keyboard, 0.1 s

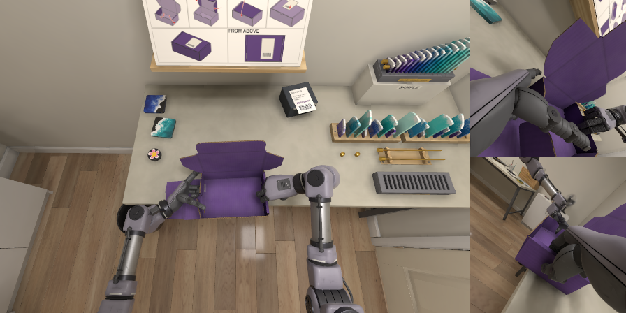R 112 765 138, -26 97 -3, -96 -26 -9, 3, tips 15 40 123, 21 59 125, 5 58 126, -12 43 56, -28 40 51. L -100 754 161, 100 4 -2, -1 -18 -98, 96, tips 46 22 116, 30 -141 100, 5 -150 105, -11 -40 66, -27 -37 59. Base. Head 0 69. Camera 1661, 0 93 36, 100 0 0

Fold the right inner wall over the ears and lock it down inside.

R> d1 r1 j1 x3 thumb 1 -1 1 index -1 0 0
